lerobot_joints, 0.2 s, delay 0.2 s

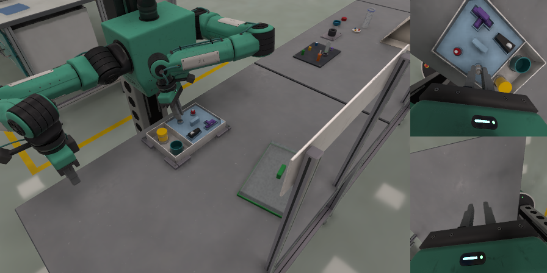R joints 146 84 -123 102 -80 111 -73, 448 -559 184, 0 0 -100, -100 -2 0, 23. L joints 101 -6 -88 111 93 -98 -33, 352 -131 72, 20 12 -97, 51 -86 0, 14. Torso joints 459. Base. Camera 1002 -592 749, -52 47 -71, 69 72 -3
{"right_j1.pos": 145.7, "right_j2.pos": 84.0, "right_j3.pos": -123.1, "right_j4.pos": 102.1, "right_j5.pos": -80.0, "right_j6.pos": 110.7, "right_j7.pos": -72.7, "right_grip.pos": 21, "left_j1.pos": 100.7, "left_j2.pos": -6.5, "left_j3.pos": -88.2, "left_j4.pos": 110.7, "left_j5.pos": 92.9, "left_j6.pos": -98.2, "left_j7.pos": -32.7, "left_grip.pos": 13, "t1.pos": 459.1, "forward.pos": 0.0, "left.pos": 0.0, "turn_left.pos": 0.0}

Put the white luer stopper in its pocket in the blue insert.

{"right_j1.pos": 145.7, "right_j2.pos": 84.0, "right_j3.pos": -123.1, "right_j4.pos": 102.1, "right_j5.pos": -80.0, "right_j6.pos": 110.7, "right_j7.pos": -72.7, "right_grip.pos": 21, "left_j1.pos": 99.5, "left_j2.pos": -6.6, "left_j3.pos": -89.8, "left_j4.pos": 111.0, "left_j5.pos": 91.2, "left_j6.pos": -97.3, "left_j7.pos": -32.3, "left_grip.pos": 11, "t1.pos": 459.1, "forward.pos": 0.0, "left.pos": 0.0, "turn_left.pos": 0.0}
